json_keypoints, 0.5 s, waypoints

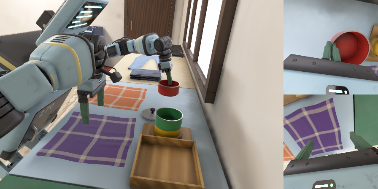R 376 -161 185, -1 0 -100, 0 -100 0, 110. L 609 320 142, 29 -2 -96, -5 -100 0, 4. Base. Camera 613 -674 498, -14 90 -41, 98 18 5
{"right": {"points": [376.4, -160.6, 305.3, 375.2, -96.0, 185.1, 375.8, -226.0, 185.6]}, "left": {"points": [573.8, 322.3, 256.5, 608.2, 308.4, 141.7, 609.3, 332.2, 141.7]}, "base": [0.0, 0.0, 0.000]}

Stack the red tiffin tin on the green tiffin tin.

{"right": {"points": [376.3, -160.5, 305.8, 375.2, -95.9, 185.6, 375.9, -225.9, 186.0]}, "left": {"points": [604.2, 135.7, 290.1, 634.5, 114.2, 175.6, 640.9, 133.1, 175.5]}, "base": [-0.1, 0.2, 0.000]}
